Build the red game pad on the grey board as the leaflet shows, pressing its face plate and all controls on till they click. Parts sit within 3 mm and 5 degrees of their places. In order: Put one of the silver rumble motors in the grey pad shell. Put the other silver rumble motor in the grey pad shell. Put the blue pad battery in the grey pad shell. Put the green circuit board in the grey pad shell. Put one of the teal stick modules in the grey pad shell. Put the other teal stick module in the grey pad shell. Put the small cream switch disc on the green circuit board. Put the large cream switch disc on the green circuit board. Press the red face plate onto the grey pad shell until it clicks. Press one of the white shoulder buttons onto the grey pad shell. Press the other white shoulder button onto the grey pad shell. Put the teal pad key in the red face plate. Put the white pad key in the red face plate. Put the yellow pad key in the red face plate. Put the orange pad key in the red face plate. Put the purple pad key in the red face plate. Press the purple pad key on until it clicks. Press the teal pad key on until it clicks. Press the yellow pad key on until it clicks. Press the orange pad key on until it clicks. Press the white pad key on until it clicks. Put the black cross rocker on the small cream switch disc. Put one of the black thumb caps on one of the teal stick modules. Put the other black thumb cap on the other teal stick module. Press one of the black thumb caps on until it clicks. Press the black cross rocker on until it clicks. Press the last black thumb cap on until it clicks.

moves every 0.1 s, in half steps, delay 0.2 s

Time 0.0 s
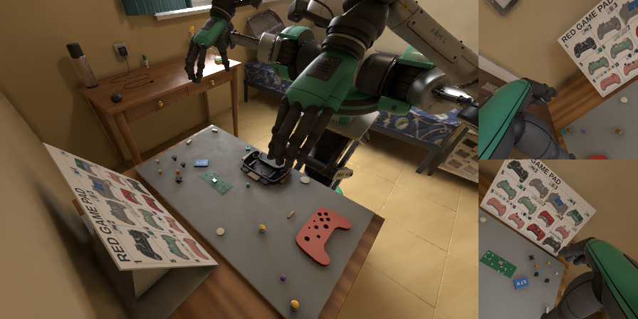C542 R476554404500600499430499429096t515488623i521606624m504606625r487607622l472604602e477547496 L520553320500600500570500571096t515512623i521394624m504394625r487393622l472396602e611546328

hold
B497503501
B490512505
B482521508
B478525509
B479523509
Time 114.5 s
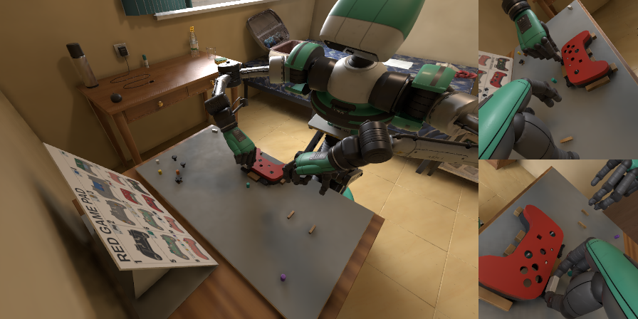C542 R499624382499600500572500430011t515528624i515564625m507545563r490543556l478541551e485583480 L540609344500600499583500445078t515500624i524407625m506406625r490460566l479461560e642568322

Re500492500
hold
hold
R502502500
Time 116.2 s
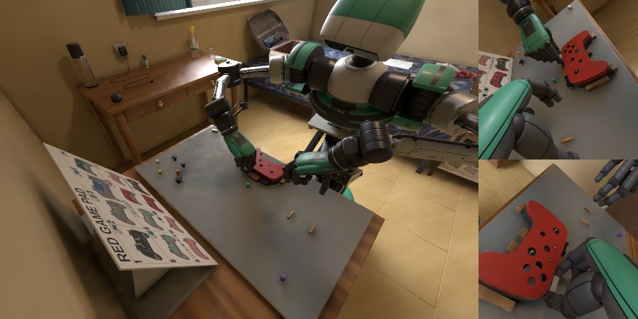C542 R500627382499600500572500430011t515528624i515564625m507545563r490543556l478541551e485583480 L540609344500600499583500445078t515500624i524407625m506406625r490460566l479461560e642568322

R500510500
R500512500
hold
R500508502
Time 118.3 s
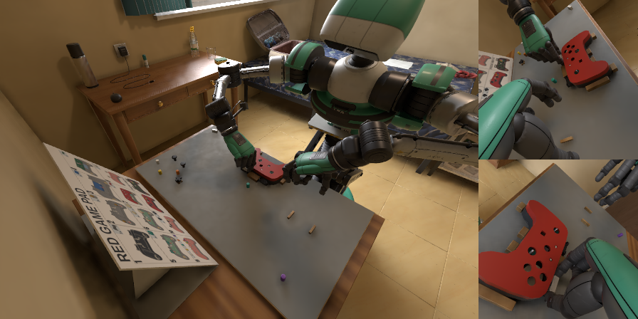C542 R500627382499600500572500430012t515528624i515564626m507545563r490543556l478541551e485583480 L540609344500600499583500445078t515500624i524407625m506406625r490460566l479461560e642568322

Rt500497500i500503500
Rt500497500i500505500m500498503r500500503l500499501
Rm500500506r500499504l501498505
Rm499500506r500498507l500499504
Rm499500506l500499503
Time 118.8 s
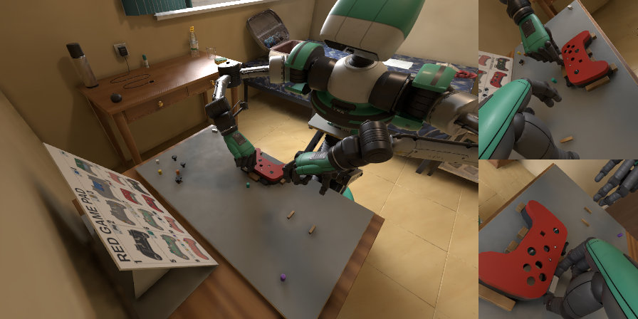C542 R500627382499600500572500430018t515524625i515569626m507545564r490542556l478541551e485583480 L540609344500600499583500445078t515500624i524407625m506406625r490460566l479461560e642568322

R502494502m500500502r500500504l500500502
R502486502m500500502r500500502
R500476500m500500502r500500502l501500502
R500466500
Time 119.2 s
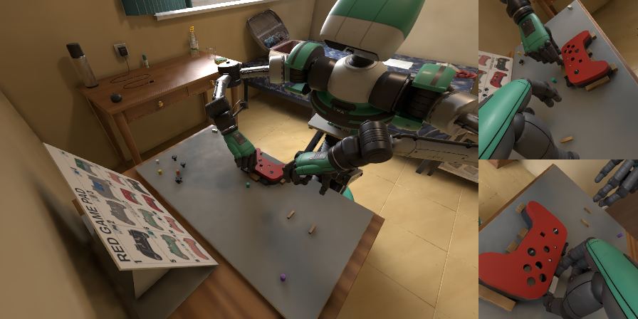C542 R500626383499600500572500430020t515523625i515572626m506544571r490541563l478540556e485583480 L540609344500600499583500445078t515500624i524407625m506406625r490460566l479461560e642568322

R494462513500496500500m500500502r500500502l500500502
R483466538500490500500m500500502
R468474562500486498500
R459482581500484498500
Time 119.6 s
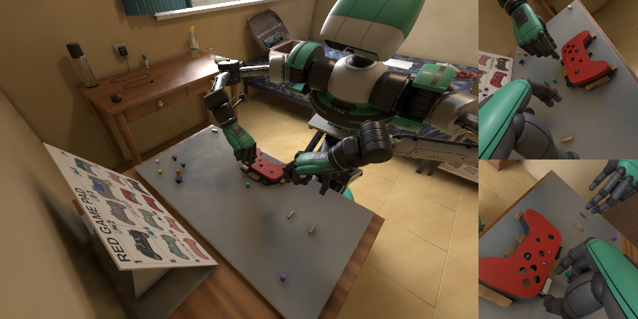C542 R499619385499600500573501432020t515523625i515572626m506544573r490541566l479540558e485581481 L540609344500600499583500445078t515500624i524407625m506406625r490460566l479461560e642568322

R454490593502484500500
R451494596502486500500l501499501
R451496595502486500500
R453498595502486500500
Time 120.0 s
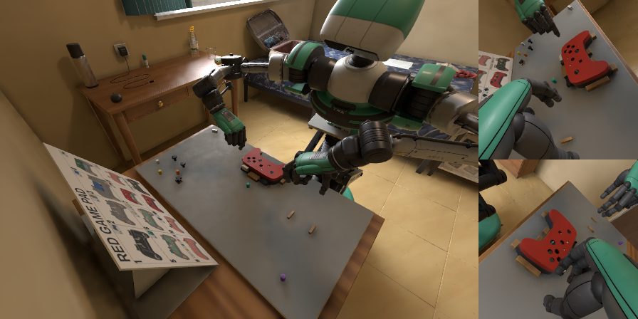C542 R489616403499600500580500441020t515523625i515572626m506544574r490541566l478540559e487580492 L540609345500600499583500445078t515500624i524407625m506406625r490460566l479461560e642568322

R453500597502486498500
R451504596502486498500
R451506595500486500500
R454510593502486500500
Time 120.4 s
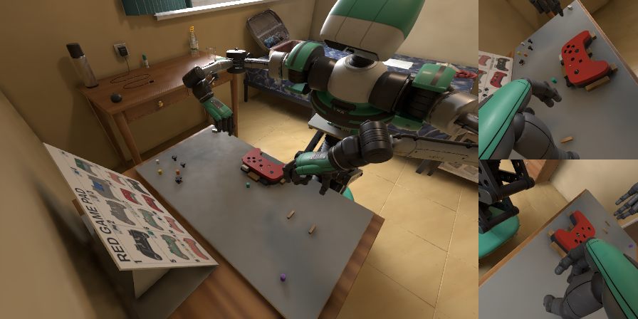C542 R479616423500600500586500449020t515523625i515572626m506544574r490541566l479539560e492577505 L540609344500600499583500445078t515500624i524407625m506406625r490460566l479461560e642568322

R459512581502486500500
R467516564502488500500
R478518544502490500500
R489520523502492500500
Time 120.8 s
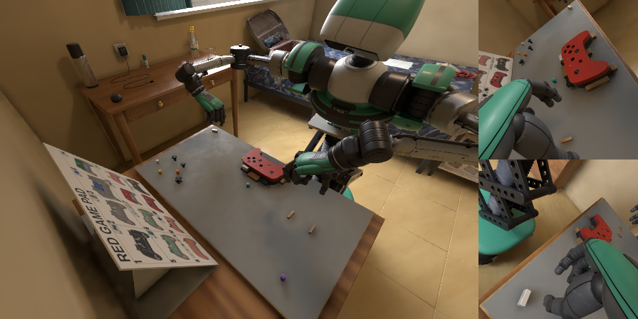C542 R469618442500600499591500458020t515523625i515572626m506544574r490541566l479539560e497575512 L540609345500600499583500445078t515500624i524407625m506406625r490460566l479461560e642568322

R497518510
hold
hold
hold
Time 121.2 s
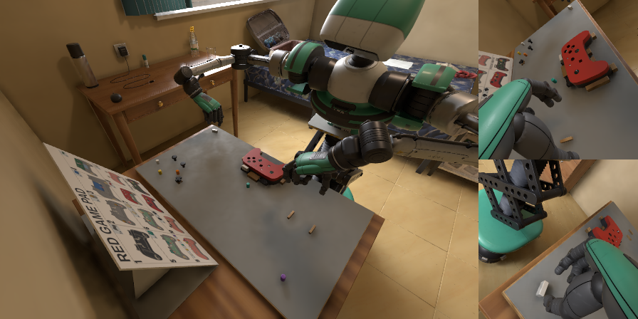C542 R467622446500600500593500463020t515523625i515572626m506544574r490541566l479539560e497575513 L540609344500600499583500445078t515500624i524407625m506406625r490460566l479461560e642568322

R500502500t500498500i500501500
R498506498
R498512498
R500514500
R500518502
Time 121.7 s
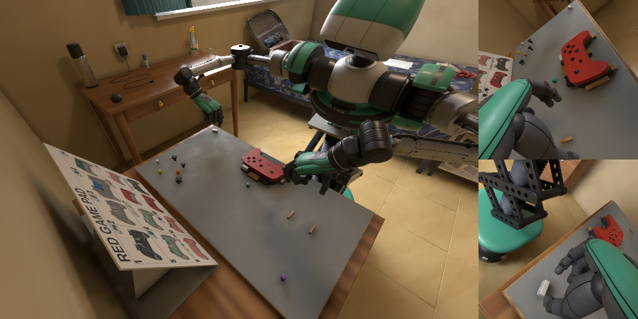C542 R467622446500600500593500462021t514521625i515572626m506544574r490541566l479539560e497576513 L540609345500600499583500445078t515500624i524407625m506406625r490460566l479461560e642568322

R500522502
R500522500
R502518500
R502514500
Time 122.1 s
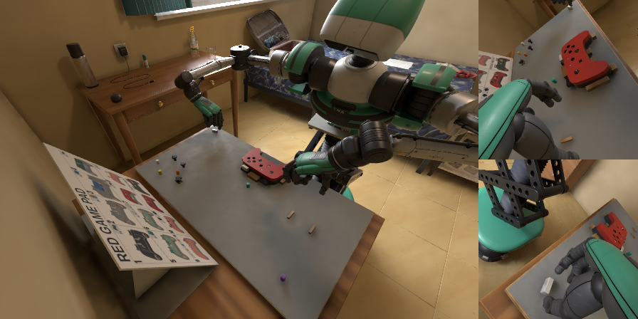C542 R467627446500600500593500462022t514521625i515573626m506544574r490541566l479539560e497576513 L540609345500600499583500445078t515500624i524407625m506406625r490460566l479461560e642568322

R500510500
R500506500
hold
hold
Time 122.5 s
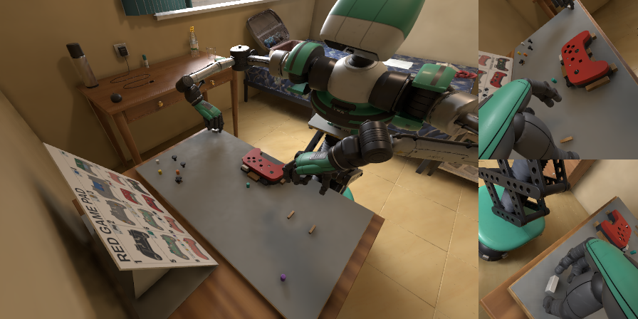C542 R467630446500600500593500462022t514521625i515573626m506544574r490541566l479539560e497576513 L540609345500600499583500445078t515500624i524407625m506406625r490460566l479461560e642568322

hold
Rt501506500i500493500
hold
Ri500493499
Rt500505500i500492499
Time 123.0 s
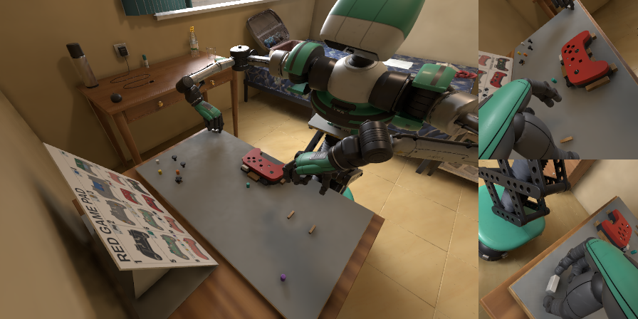C542 R467630446500600500593500462021t515522625i515572626m506544574r490541566l479539560e497576513 L540609345500600499583500445078t515500624i524407625m506406625r490460566l479461560e642568322

Rt500504500
Rt500503499i500497499
Rt500507498i501494498m500500498r500500498l500501498
Rt501512497i502490497m500500497r500500497l500500497
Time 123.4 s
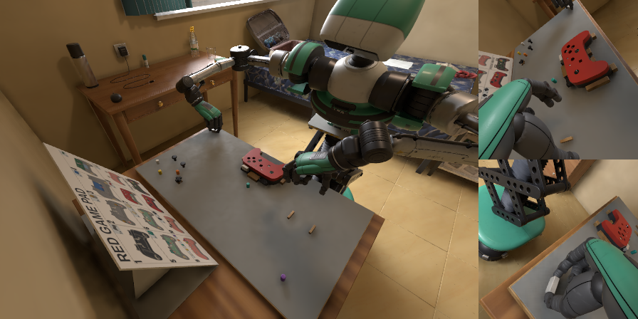C542 R467630446500600500593500462012t515527625i515564626m506544574r490541566l479539560e497576513 L540609344500600499583500445078t515500624i524407625m506406625r490460566l479461560e642568322

R500494500i502489497l501500497
R500488500t501512497i502488497m500500497r500500497l501500497
R500478500m500500497r500500497
R500466500m500500497l500500498
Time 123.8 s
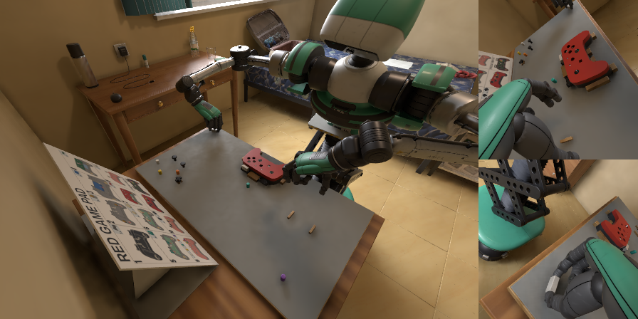C542 R467630446500600500593500462011t515528624i516564625m506544572r491541564l479539557e497576513 L540609345500600499583500445078t515500624i524407625m506406625r490460566l479461560e642568322

R502458498500502500500m500500497r499500497l500500498
R505456495500504500500
R515460476500506500500m500500497r500500497l500501498
R533470448500510500500
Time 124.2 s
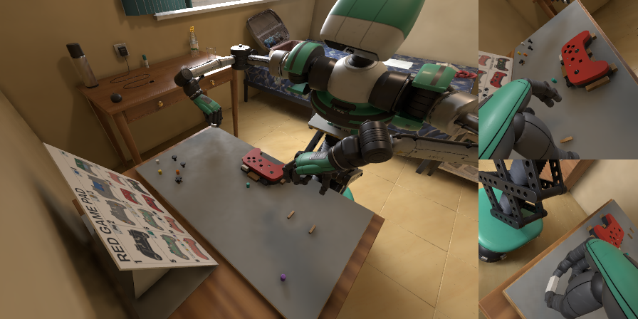C542 R467623446500600500592500462011t515528624i516564626m506544568r490540561l479539555e497576513 L540609344500600499583500445078t515500624i524407625m506406625r490460566l479461560e642568322

R546480423500512500500m500500497r500501498l500501498
R552488412500512500500
R554492410498512500500
R556494410498510500500m500501498r500501499l500501499
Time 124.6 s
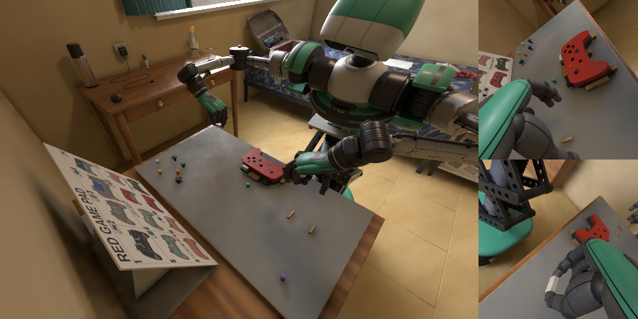C542 R475616433500600501589501455011t515528624i516564626m507544565r490541558l479540552e496576511 L540609345500600499583500445078t515500624i524407625m506406625r490460566l479461560e642568322

R556496410498510500500
R556496409498510500500e476510449
R554498408498510500500r499501499e477508443
R554500408500510500500
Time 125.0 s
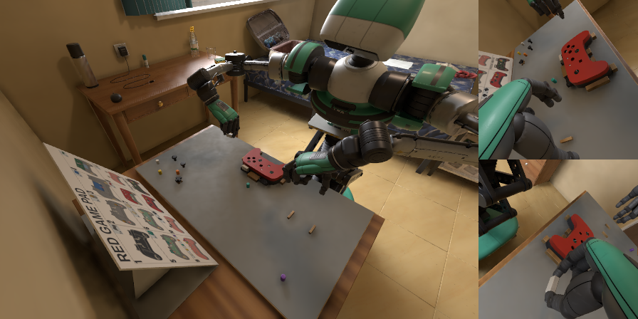C542 R485615416500600501586501449011t515528624i516564626m507545563r490542557l478541551e491580502 L540609345500600499583499445078t515500624i524407625m506406625r490460566l479461560e642568322

R556502410498510500500
R556504410498512500500
R554506408498512500500
R554508408498512500500e492506424
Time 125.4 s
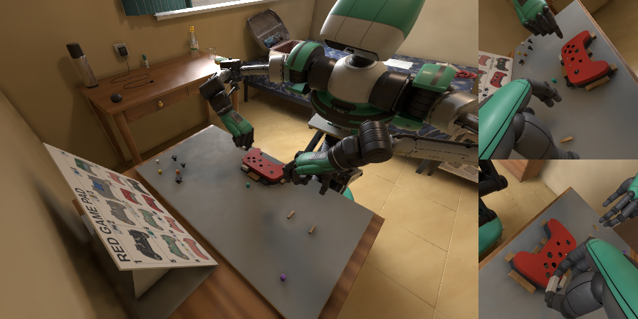C542 R497615396500600501582501442011t515528624i516564626m507545562r490542556l478541551e486582488 L540609344500600499583499445078t515500624i524407625m506406625r490460566l479461560e642568322

R551510418498510500500
R543510431498510502500
R531512448500510502500
R521516464500508500500
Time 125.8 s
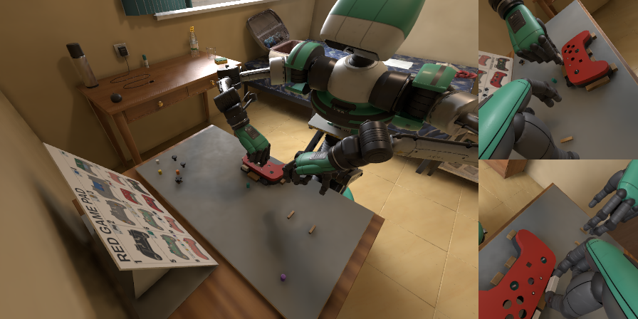C542 R509617377500600501577500436011t515528624i516564626m507545562r490542556l478541551e485584472 L540609344500600499583500445078t515500624i524407625m506406625r490460566l479461560e642568322

R513518479498506500500
R505516493
R500512500
hold
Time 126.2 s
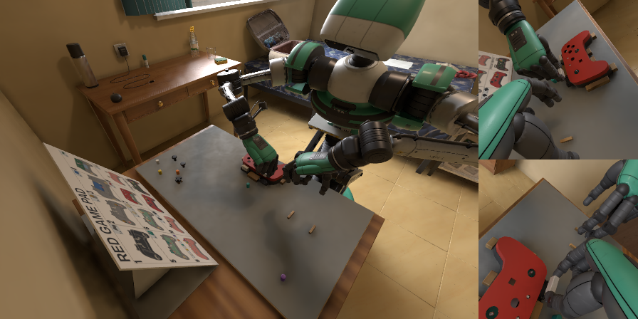C542 R515620368500600501572501431011t515528624i516564626m507545562r490542556l478541551e485586464 L540609344500600499583500445078t515500624i524407625m506406625r490460566l479461560e642568322

hold
hold
R500502500
R500506500
R502512500500502500500
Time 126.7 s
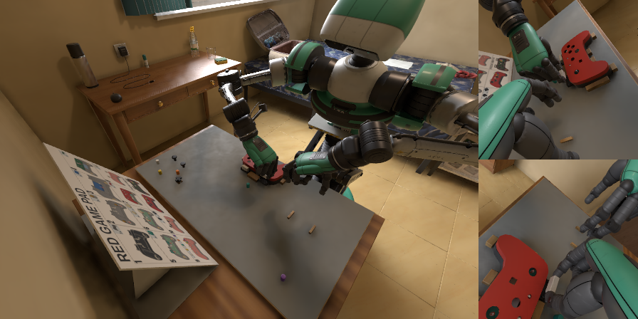C542 R515622368500600500572500431011t515528624i516564626m507545562r490542556l478541551e485587464 L540609344500600499583500445078t515500624i524407625m506406625r490460566l479461560e642568322

R502514500
R500514500
R500510500t502511497
hold
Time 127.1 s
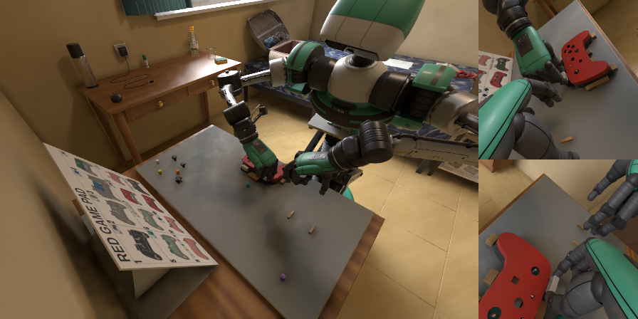C542 R515624368500600500572500430011t515528624i516564626m507545562r490542556l478541551e485588465 L540609344500600499583500445078t515500624i524407625m506406625r490460566l479461560e642568322

R500500500
hold
hold
R500502500
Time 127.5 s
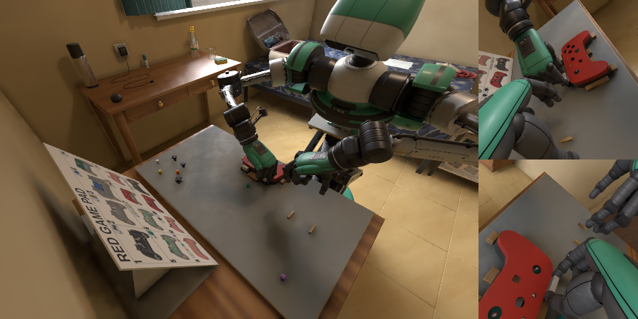C542 R515625368500600500572500430011t516528624i516564626m507545562r490542556l478541551e486588465 L540609344500600499583500445078t515500624i524407625m506406625r490460566l479461560e642568322

hold
R502504500
R502506500
R500506500
R500504500
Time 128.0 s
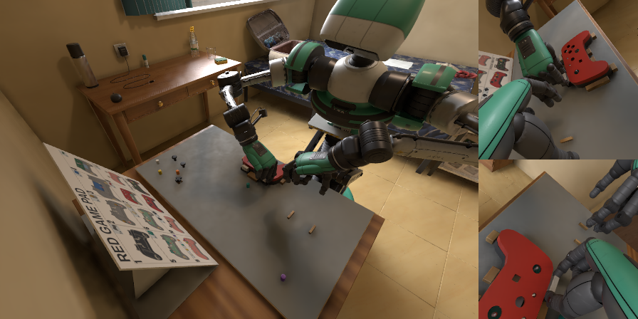C542 R515626368500600500572500430011t516528624i516564626m507545562r490542556l478541551e486588465 L540609344500600499583500445078t515500624i524407625m506406625r490460566l479461560e642568322

hold
hold
hold
R500504500
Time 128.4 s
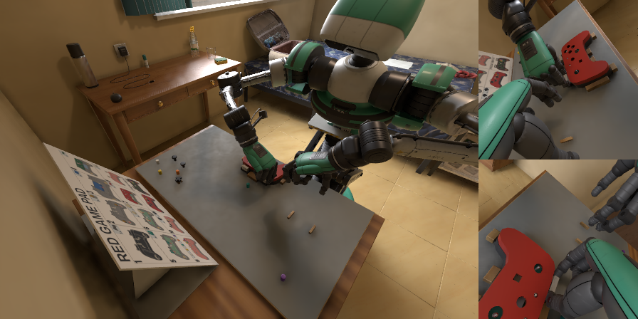C542 R515627368500600500572500430011t516528624i516564626m507545562r490542556l478541551e486589465 L540609344500600499583500445078t515500624i524407625m506406625r490460566l479461560e642568322

R500508500
R500508500
R500512502
R500514502
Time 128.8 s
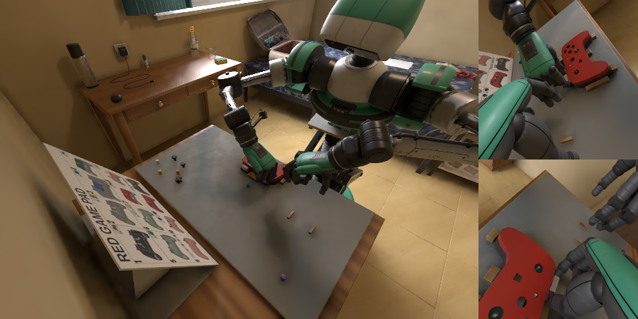C542 R515627368500600500572500430011t516528624i516564626m507545562r490542556l478541551e486589465 L540609345500600499583500445078t515500624i524407625m506406625r490460566l479461560e642568322

hold
R500514502
R500512502
R500508502
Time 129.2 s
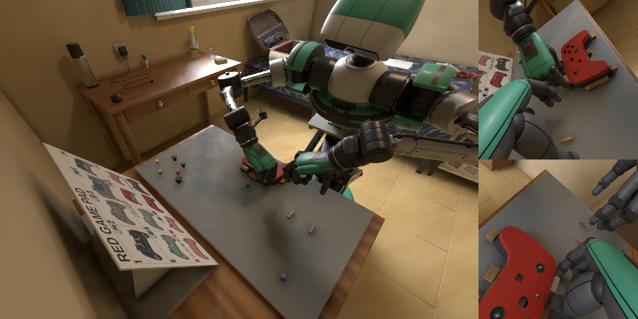C542 R515628368500600499572500430012t516528624i516564625m507545562r490542556l478541551e486589465 L541609345500600499583500445078t515500624i524407625m506406625r490460566l479461560e642568322

R500504502e498494500
R500502500
R500502500
hold
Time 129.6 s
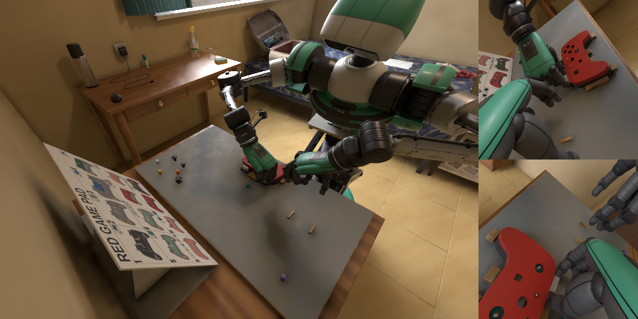C542 R515628368500600500572500430012t516528624i516564625m507545562r490542556l478541551e486589465 L540609345500600499583500445078t515500624i524407625m506406625r490460566l479461560e642568322

R500502502
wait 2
Rt501509498i501491497
Rt500503499i500497499
Rt500499500i500501500
Rt500499500i500501500
Rt500498500i500502500
Rt500498500i500502500
R500500500t500496500i500504500
Ri500504500
